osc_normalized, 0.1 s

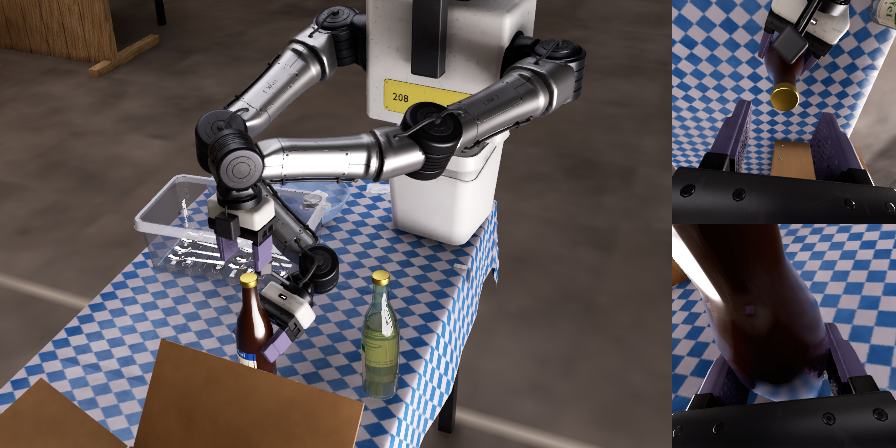R 652 -75 112, 88 -24 -41, -27 -96 0, 63. L 655 -75 299, 0 0 -100, 0 100 0, 54. Base. Camera 1542 601 1058, -73 -42 -54, -48 88 -3

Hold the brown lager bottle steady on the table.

[0.000, 0.000, 0.000, 0.000, 0.000, 0.000, -0.13, 0.000, 0.000, 0.000, 0.000, 0.000, 0.000, -0.16, 0.000, 0.000, 0.000]
